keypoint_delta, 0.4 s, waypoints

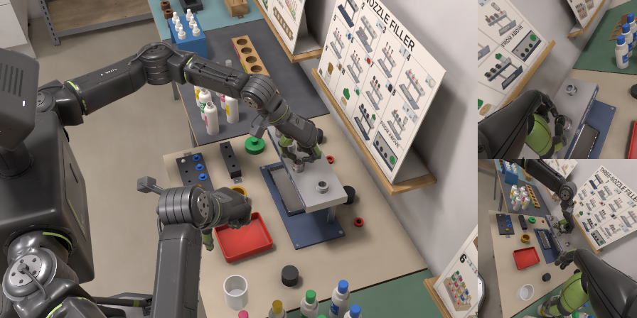R -75 834 576, 0 100 -1, 56 1 83, 72, tips 15 3 125, 24 90 126, 6 90 126, -10 40 66, -22 39 59. L 103 954 856, 0 100 0, -97 0 24, 6, tips 17 -31 106, 19 -60 108, 7 -45 65, -10 -42 57, -22 -42 52. Base. Camera 1151, -4 74 67, 100 5 0

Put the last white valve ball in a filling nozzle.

R500500500497500496502500504t500500500i500500500m500500500r500500500l501500500 L498498501496499501506499499t500502500i499494500m500501509r500501506l501502505 B500500500
